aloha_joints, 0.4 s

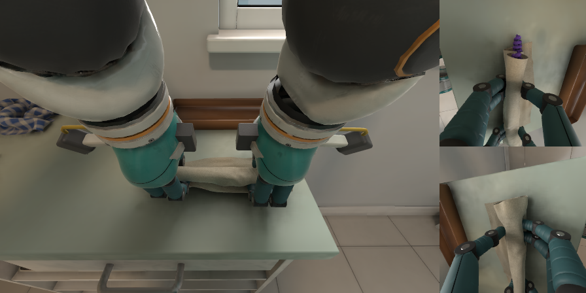R joints 81 40 -91 125 50 -82 -71, 363 -65 834, 35 -1 -94, -94 2 -35, 23, tips 0 -20 144, 12 20 146, -12 20 146. L joints 112 31 -122 126 -125 54 130, 355 66 839, 33 0 -94, 94 -1 33, 0, tips 0 11 145, 12 -1 147, -12 -5 147. Torso joints 486. Base. Head 0 42. Camera 192 0 1049, 74 0 -67, 0 -100 0
[1.950, 0.548, -2.131, 2.192, -2.176, 0.942, 2.267, 0.00, 0.000, 0.011, 0.145, 0.012, -0.001, 0.147, -0.012, -0.005, 0.147, 1.408, 0.701, -1.593, 2.175, 0.866, -1.424, -1.240, 0.18, 0.000, -0.020, 0.144, 0.012, 0.020, 0.146, -0.012, 0.020, 0.146, 0.486, 0.000, 0.000, 0.000, -0.002, 0.733]

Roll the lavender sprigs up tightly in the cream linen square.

[1.942, 0.543, -2.126, 2.196, -2.167, 0.942, 2.267, 0.00, 0.000, 0.006, 0.144, 0.012, 0.004, 0.145, -0.012, 0.000, 0.145, 1.402, 0.694, -1.599, 2.191, 0.860, -1.437, -1.222, 0.17, 0.000, -0.019, 0.144, 0.012, 0.020, 0.145, -0.012, 0.021, 0.145, 0.486, 0.000, 0.000, 0.000, -0.002, 0.733]
